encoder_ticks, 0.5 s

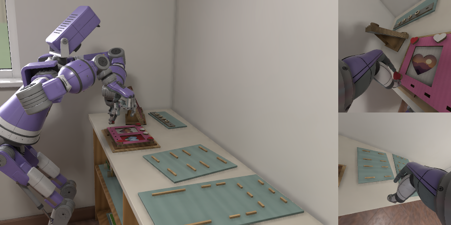R joints 126 94 -72 135 75 -89 59, 401 -360 252, 0 0 -100, 94 -34 0, 27, tips 15 18 125, 15 76 126, 6 43 74, -10 40 66. L joints 132 10 -116 118 96 -102 166, 352 73 77, -22 10 -97, -40 -92 0, 17, tips 15 -24 125, 15 -68 126, 6 -44 73, -10 -40 64. Torso joints 383. Base. Camera 338 -1701 661, 17 94 -29, 98 -17 4
3484,3115,1225,3581,2897,1039,2714,27,15,18,125,15,76,126,6,43,74,-10,40,66,3554,2161,728,3395,3145,888,3942,17,15,-24,125,15,-68,126,6,-44,73,-10,-40,64,383,0,0,2048

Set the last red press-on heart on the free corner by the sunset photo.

3484,3117,1225,3582,2897,1040,2713,27,15,18,125,15,76,126,6,43,74,-10,40,66,3554,2160,728,3394,3146,887,3942,15,15,-25,124,15,-67,125,6,-44,72,-10,-40,64,383,-3,-6,2087
